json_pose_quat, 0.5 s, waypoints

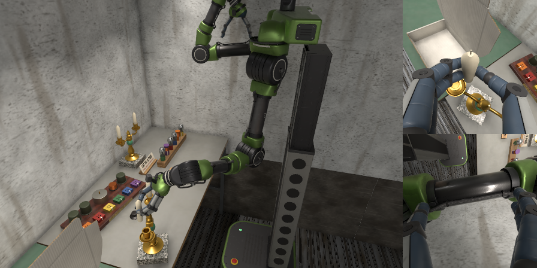R 269 -207 1615, 0 0 -100, 100 0 0, 126, tips 0 -75 146, 12 74 147, -12 74 147. L 463 635 1134, 52 59 -62, 75 -66 0, 14, tips 0 15 144, 12 -15 146, -12 -16 146. Base. Camera 48 1271 1854, 24 -84 -49, -96 -27 -1
{"right": {"position": [0.269, -0.207, 1.615], "rotation": [0.000, -0.707, -0.707, 0.001], "gripper": 0.126, "thumb": [0.000, -0.075, 0.146], "index": [0.012, 0.074, 0.147], "middle": [-0.012, 0.074, 0.147]}, "left": {"position": [0.463, 0.635, 1.134], "rotation": [0.178, -0.819, -0.371, -0.400], "gripper": 0.014, "thumb": [0.000, 0.015, 0.144], "index": [0.012, -0.015, 0.146], "middle": [-0.012, -0.016, 0.146]}, "base": [0.000, 0.000, 0.000]}

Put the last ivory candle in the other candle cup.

{"left": {"position": [0.446, 0.660, 1.128], "rotation": [0.187, -0.811, -0.389, -0.395], "gripper": 0.000, "thumb": [0.000, 0.004, 0.140], "index": [0.012, -0.004, 0.142], "middle": [-0.012, -0.004, 0.141]}}
